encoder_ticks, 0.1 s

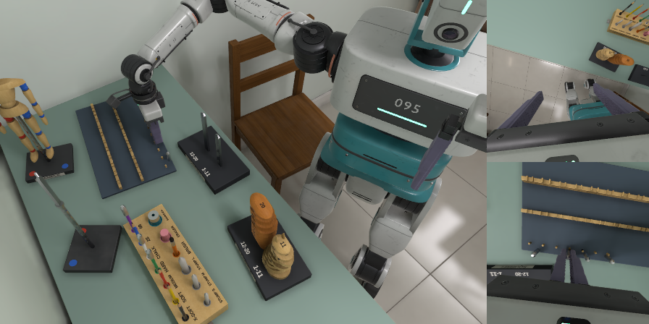R joints 71 107 -89 97 -86 72 22, 259 -615 33, 0 1 -100, -55 -84 0, 10. L joints 152 29 -111 93 143 -100 59, 349 128 417, 0 0 -100, 0 -100 0, 128. Torso joints 358. Base. Camera 761 -12 884, -52 -31 -80, -51 86 0
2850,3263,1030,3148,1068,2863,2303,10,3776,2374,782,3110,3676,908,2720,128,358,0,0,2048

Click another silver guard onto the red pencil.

2858,3257,1079,3169,1068,2913,2333,0,3775,2373,781,3109,3675,908,2720,128,358,0,0,2048
